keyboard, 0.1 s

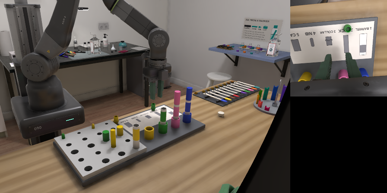R 50 350 851, 0 100 0, 78 0 62, 28. Camera 464, 0 39 92, 100 -1 0

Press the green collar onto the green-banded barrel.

> a2 f9 w17
